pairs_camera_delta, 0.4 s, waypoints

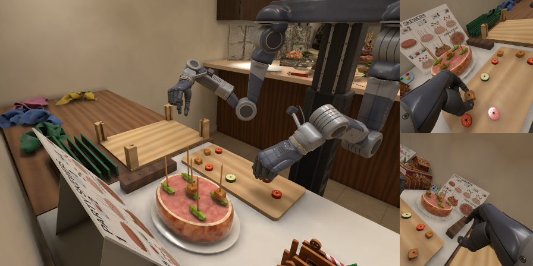R -66 -83 888, 1 100 -7, -40 -6 -91, 21, tips 15 22 125, 15 72 125, 7 43 74, -10 40 66, -22 39 59. L 191 126 697, -9 73 67, 96 -11 25, 10, tips 15 -29 124, 15 -64 126, 6 -43 67, -10 -41 60, -21 -40 55. Base. Camera 489, 1 -90 -43

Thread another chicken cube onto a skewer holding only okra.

R: position x=-1 y=+0 z=+0 grip=-1 thumb thumb_x=-1 thumb_y=+0 thumb_z=+0 index index_x=+0 index_y=+0 index_z=+0 middle middle_x=+0 middle_y=+0 middle_z=-1 ring ring_x=+0 ring_y=+0 ring_z=+0 little little_x=+0 little_y=+0 little_z=-1 | L: position x=-40 y=-51 z=-69 rotation rx=+0.0 ry=-7.6 rz=-3.6 grip=-10 thumb thumb_x=+0 thumb_y=-6 thumb_z=-1 index index_x=+1 index_y=+6 index_z=-1 middle middle_x=+0 middle_y=-1 middle_z=-1 ring ring_x=+0 ring_y=-1 ring_z=-1 little little_x=+0 little_y=+0 little_z=-1 | base forward=+0 left=+0 turn_left=+0.0
